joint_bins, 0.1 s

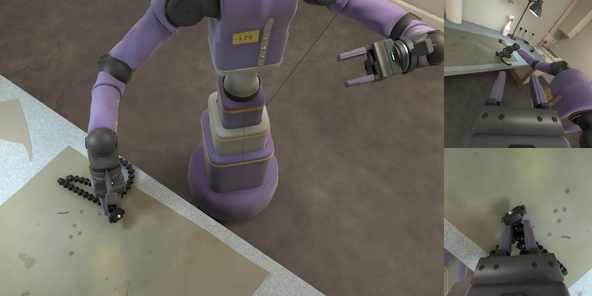R joints 15 52 2 87 -133 70 -20, 405 -404 948, 52 -10 -85, 22 -94 25, 19. L joints 44 59 -11 111 -40 66 -22, 320 118 1245, 8 -99 -7, -92 -10 39, 42. Torso joints 426. Camera 752 -214 1838, -46 9 -88, 18 98 1

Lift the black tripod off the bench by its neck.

129 128 128 128 128 129 128 0 128 127 127 129 127 126 128 157 128
